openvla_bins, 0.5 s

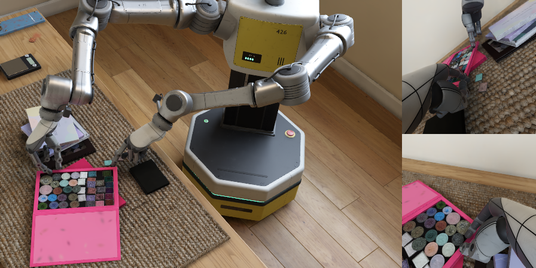R -433 98 1623, 31 83 46, -86 46 -24, 3, tips 16 37 134, 17 65 136, 6 47 81, -11 43 72. L -205 82 1702, -21 74 64, 76 -28 58, 0, tips 27 -85 102, 31 -118 132, 6 -44 71, -10 -41 63. Camera 1319, 8 -68 -73

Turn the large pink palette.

131 125 130 127 133 132 8 128 128 128 128 128 128 128 128 128 128 128 128 132 130 126 128 128 128 0 128 128 128 128 127 127 128 128 128 128 128 128
